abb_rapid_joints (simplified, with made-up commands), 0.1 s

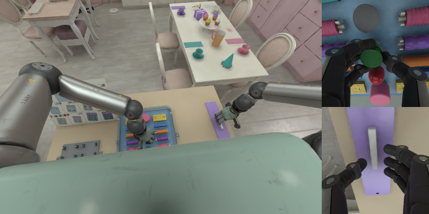R joints 80 77 -122 109 -50 -14 24, 350 -441 63, 0 1 -100, -4 100 1, 28, tips 0 -24 145, 23 22 146, 0 22 146, -23 22 147. L joints 78 18 -121 122 -62 -27 88, 284 58 83, -2 -6 -100, 20 98 -6, 26, tips 0 17 143, 23 -9 143, 0 -27 147, -23 -8 143. Torso joints 852. Base. Camera 117 -10 780, 46 -6 -88, -12 -99 0
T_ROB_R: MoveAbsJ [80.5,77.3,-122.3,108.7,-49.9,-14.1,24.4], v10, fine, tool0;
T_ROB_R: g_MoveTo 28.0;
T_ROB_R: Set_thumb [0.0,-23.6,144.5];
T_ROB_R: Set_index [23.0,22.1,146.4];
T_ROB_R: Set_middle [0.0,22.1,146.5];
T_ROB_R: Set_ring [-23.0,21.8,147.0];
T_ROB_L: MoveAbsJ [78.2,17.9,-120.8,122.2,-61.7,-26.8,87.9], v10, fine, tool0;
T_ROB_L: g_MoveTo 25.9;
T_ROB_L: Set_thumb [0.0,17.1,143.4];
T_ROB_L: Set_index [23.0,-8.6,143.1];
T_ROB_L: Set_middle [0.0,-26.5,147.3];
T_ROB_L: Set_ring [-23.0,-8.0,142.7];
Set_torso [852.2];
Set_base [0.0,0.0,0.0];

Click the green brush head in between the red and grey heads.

T_ROB_R: MoveAbsJ [80.5,77.3,-122.3,108.7,-50.1,-14.0,24.4], v10, fine, tool0;
T_ROB_R: g_MoveTo 27.8;
T_ROB_R: Set_thumb [0.0,-23.6,144.3];
T_ROB_R: Set_index [23.0,21.6,146.6];
T_ROB_R: Set_middle [0.0,21.8,146.4];
T_ROB_R: Set_ring [-23.0,21.5,147.0];
T_ROB_L: MoveAbsJ [77.3,17.8,-121.3,120.9,-61.0,-27.2,86.8], v60, fine, tool0;
T_ROB_L: g_MoveTo 11.2;
T_ROB_L: Set_thumb [0.0,-4.5,133.5];
T_ROB_L: Set_index [23.0,-4.1,141.2];
T_ROB_L: Set_middle [0.0,2.2,137.7];
T_ROB_L: Set_ring [-23.0,-4.6,142.0];
